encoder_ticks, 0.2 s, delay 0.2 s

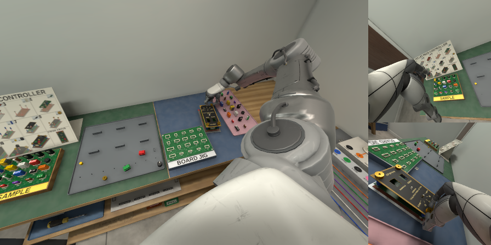R joints 57 85 -110 62 -4 56 60, 521 -615 57, -1 -1 -100, 49 87 -1, 4, tips 17 36 122, 19 66 123, 7 47 76, -11 43 68. L joints 51 73 -16 127 73 -99 54, 579 343 418, 0 0 -100, -100 0 0, 104, tips 9 10 133, 25 -112 135, 6 -113 135, -11 -113 131. Torso joints 827. Base. Head -39 48. Camera 116 -52 643, 51 -42 -75, -63 -77 0
2696,3020,791,2757,2003,2682,2729,4,17,36,122,19,66,123,7,47,76,-11,43,68,2630,2884,1865,3490,2877,919,2663,104,9,10,133,25,-112,135,6,-113,135,-11,-113,131,827,0,0,2048,1601,2598

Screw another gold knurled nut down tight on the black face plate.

2623,3148,879,3094,2192,2151,2964,0,18,47,118,20,55,118,7,47,71,-11,45,63,2630,2884,1865,3490,2876,920,2662,104,9,10,133,25,-112,135,6,-113,135,-11,-113,131,826,0,0,2048,1602,2598
